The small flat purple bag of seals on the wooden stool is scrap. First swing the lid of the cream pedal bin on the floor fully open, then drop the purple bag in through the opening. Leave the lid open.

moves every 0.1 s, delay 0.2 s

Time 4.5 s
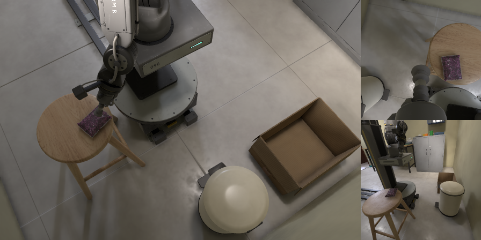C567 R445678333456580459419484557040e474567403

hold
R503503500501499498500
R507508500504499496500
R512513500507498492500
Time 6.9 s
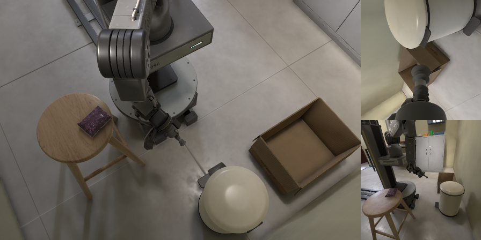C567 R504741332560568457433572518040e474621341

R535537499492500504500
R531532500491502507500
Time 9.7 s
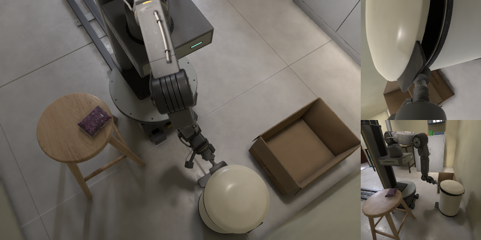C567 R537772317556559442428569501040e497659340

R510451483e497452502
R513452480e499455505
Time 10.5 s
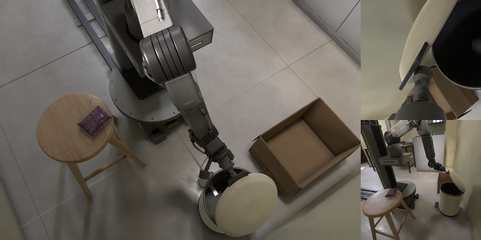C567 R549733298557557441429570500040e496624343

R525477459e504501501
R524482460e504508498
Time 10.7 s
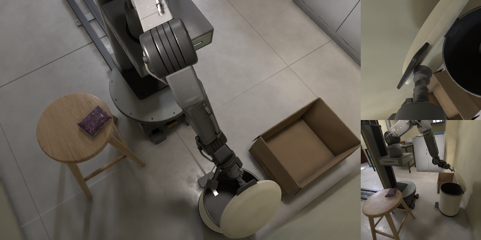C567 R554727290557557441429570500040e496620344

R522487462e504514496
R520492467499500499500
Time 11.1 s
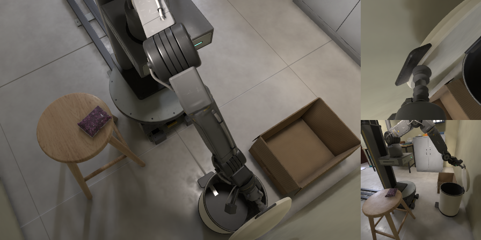C567 R564719272557557441429570500040e498623343

R511499480
R510500484
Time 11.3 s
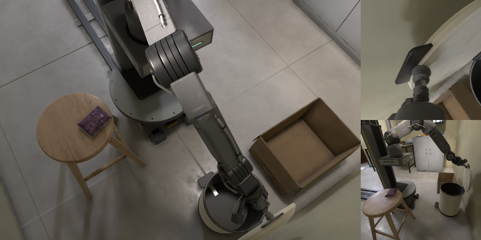C567 R568718266557556440429571499040e499628342

R508501487
R506501490
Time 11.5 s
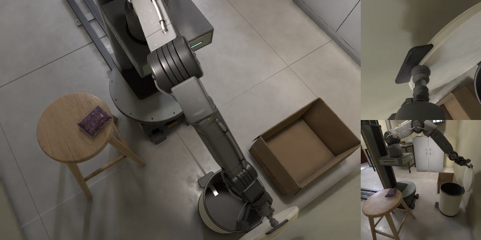C567 R570718262557556440429571499040e499632342

R504501492
hold
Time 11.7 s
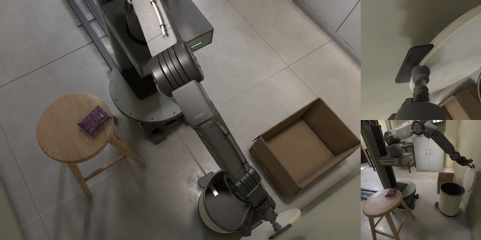C567 R572719260557556440429571499040e500635341

R501499498
hold
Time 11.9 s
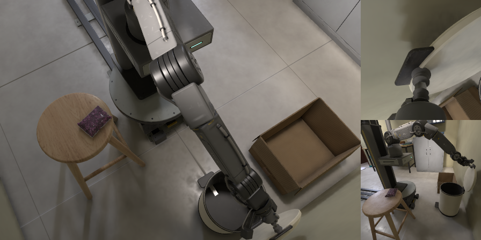C567 R573719258557556440429571499040e500637341

hold
R494500508501500499500
R485500517503500499500
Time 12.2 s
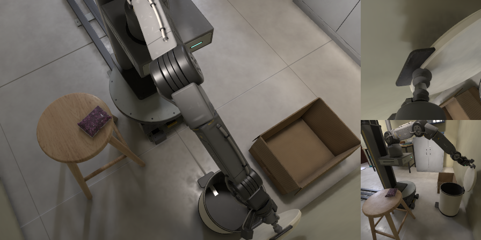C567 R573719258557556440429571499040e500638341

R473501523504502498500
R464502527505504498500e476474500
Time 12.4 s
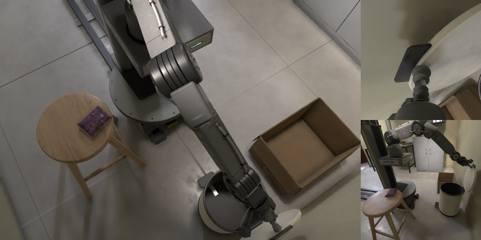C567 R571719261558556441430571500040e499636341

R457502526506505498500e473473502
R454503525507507498500e475475504
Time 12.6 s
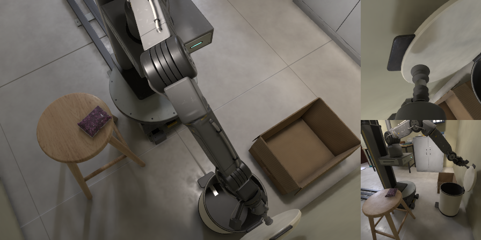C567 R564719266557557441431573504040e496630341

R453503524507509498500e476477505
R452503522506509499500e477480505
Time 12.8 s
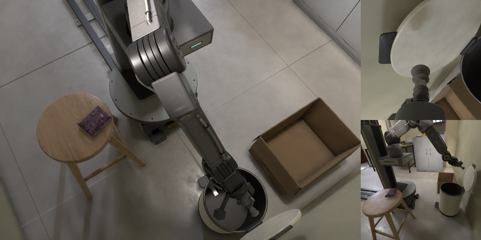C567 R554719272555559442433573510040e490624341

R452503521506510499500e479481506
R452503521506511499500e480483507
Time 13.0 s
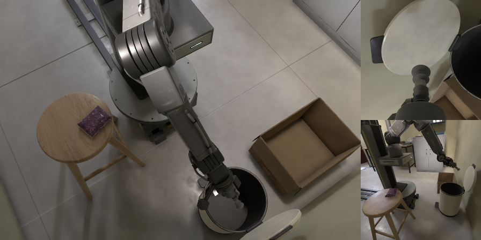C567 R544720277552561441435573519040e485619342

R452502520506512499500e480484508
R452502520506512500500e481485508
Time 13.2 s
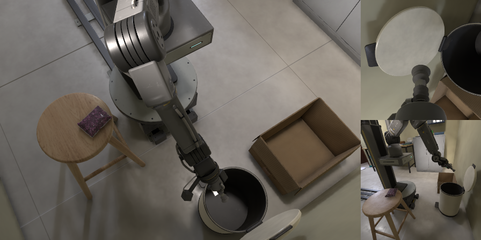C567 R533721282548564439437573527040e480615344

R452503520505513500500
R452503520505513500500
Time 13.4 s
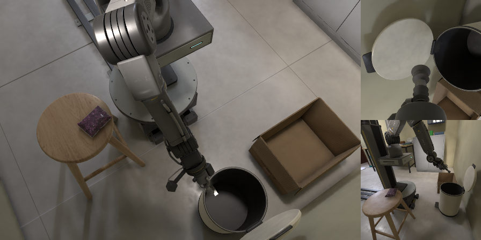C567 R522721286542566438441572536040e475611345

R453503521506513500500
R452502521505514501500
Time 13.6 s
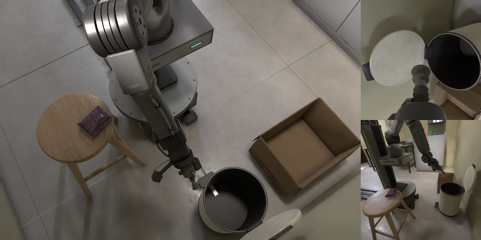C567 R511722291536568437445570545040e472608347

R453502521505514501500e484490509
R453502522506514501500e482491509
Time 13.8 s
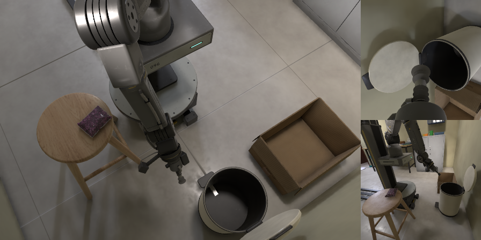C567 R500722296529571436450568553040e468605349

R453502523506514501500e485491509
R454503524505514502500e487492509
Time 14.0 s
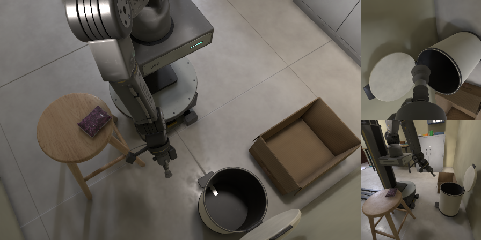C567 R493723299524573436454566559040e465603351

R455503525505514502500e488493509
R455502525506514502500e489492509
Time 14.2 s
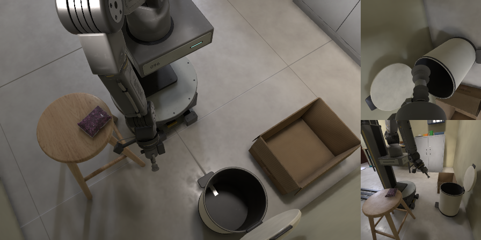C567 R479723306514577438462563568040e461601353

R455503526507514503500e489493509
R456503528507514503500
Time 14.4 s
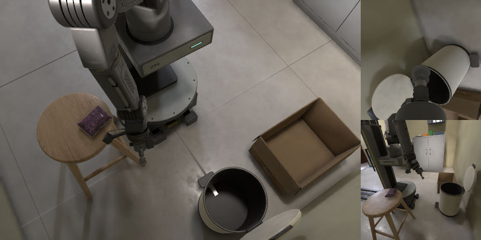C567 R469724312507579440469559574040e458599355

R457503530508513503500
R458503530509513503500
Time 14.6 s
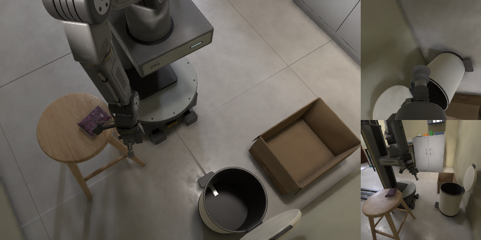C567 R459724317498582443476555580040e455598357

R460504532509512503500
R462504535510511503500e491497507
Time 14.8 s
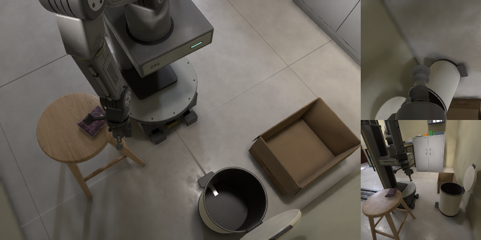C567 R449725324491586449484549586040e453596359

R464504537512510503500e491497507
R467505537512508502500
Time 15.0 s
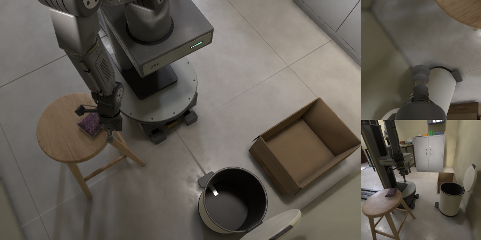C567 R441726332485589456491543590040e451595361

R473505534512506502500
R479505531511504501500
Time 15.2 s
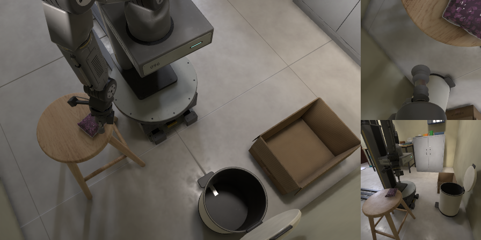C567 R433727340481592466496534594040e449594363

R487504523508503501500
R492503516506502500500
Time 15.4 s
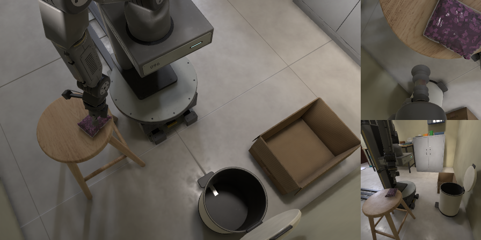C567 R427728347479594475500526597040e447594363

R497501508
hold
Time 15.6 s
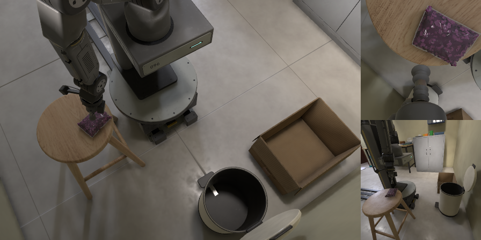C567 R425729352478596480502520598040e447595363

R500500500
hold
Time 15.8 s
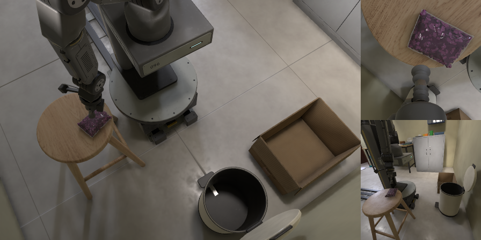C567 R424729354478596482502519598040e446595364

R500501500500500500460
R498503502502500498500
R496506504504500495500
R494511505506500492500
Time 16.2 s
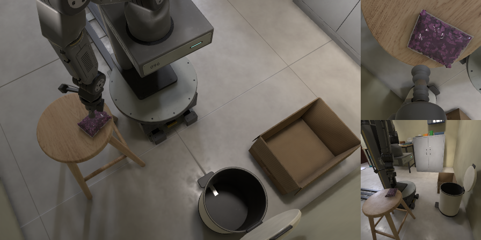C567 R424729354478596482502519598040e446595363

R492517507508500491500
R493523507507500491500
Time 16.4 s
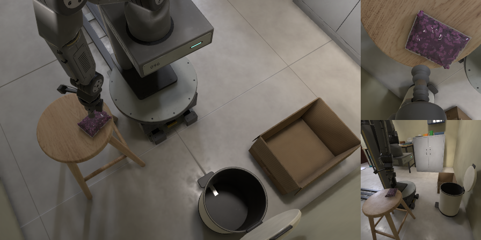C567 R423730354482597485503516599000e444596364

R495527505505499493500
R497524503503500496500
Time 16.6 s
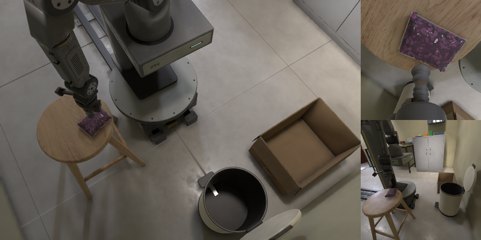C567 R421734356488599491504509599000e438599366

R498519501502500498500
R499514500
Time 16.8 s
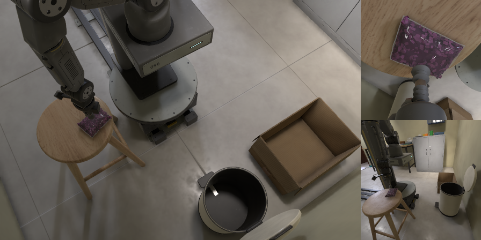C567 R420739357493600494504506600000e431604365

R500511500
R500509500
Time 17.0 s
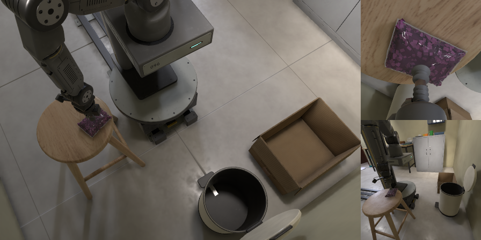C567 R420744357495600496504504600000e429608364

R500507500
R501505501
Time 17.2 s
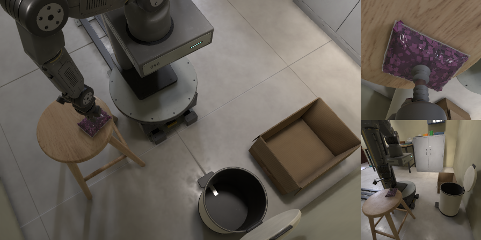C567 R420747357496600497504503600000e428611363

hold
hold
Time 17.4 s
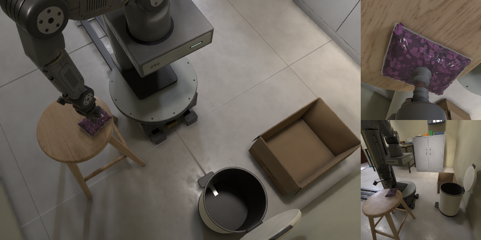C567 R419748357496600497504503600000e428612363

R501495500
R502486500
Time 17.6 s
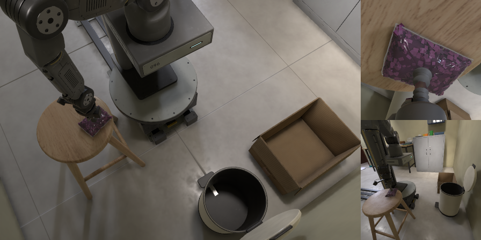C567 R420748357496600497504503600000e428612363

R504477498
R506474497
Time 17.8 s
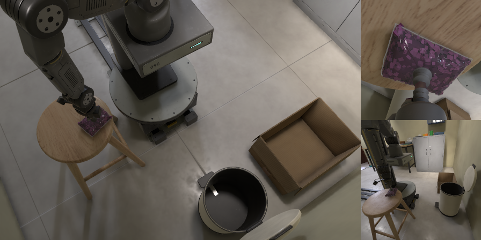C567 R420747357496600497504503600000e428611363

R507478496
R506484497
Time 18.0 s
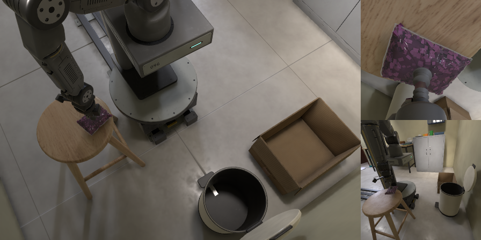C567 R421743357496600497504503600000e430606365

R504491498
hold
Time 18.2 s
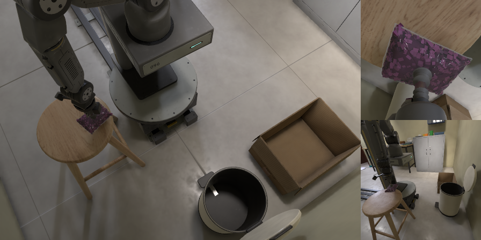C567 R422737356496600497504503600000e433602366

hold
hold
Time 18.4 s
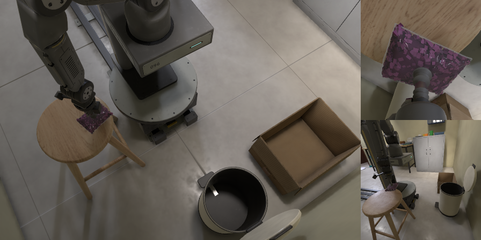C567 R423735356496600497504503600000e434599367

R505498496496500501500
R512495492492498503500
R522493484489495503500
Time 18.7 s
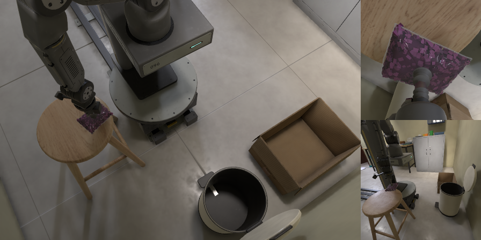C567 R423735356496600497504503600000e434599367

R530493477487493502500e510495498
R536494473486491501500e509498496
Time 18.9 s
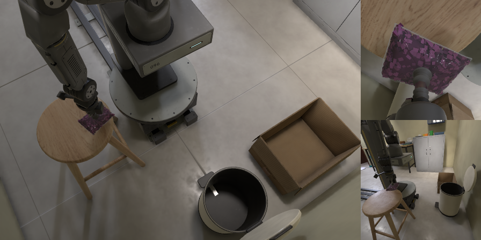C567 R425735355495600493503507600000e436598367

R539495471487489500500
R540496470488487499500
